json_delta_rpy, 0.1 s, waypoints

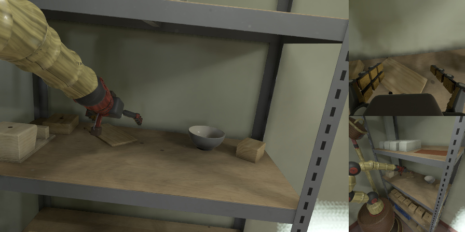R 479 392 67, 66 53 -52, 63 -78 0, 132. Camera 21 -347 345, 67 69 -27, 73 -67 10

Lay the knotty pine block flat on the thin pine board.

{"arm": {"position": {"x": 4.4, "y": 63.8, "z": 30.0}, "rotation": {"roll": 3.4, "pitch": -3.8, "yaw": 0.4}}}
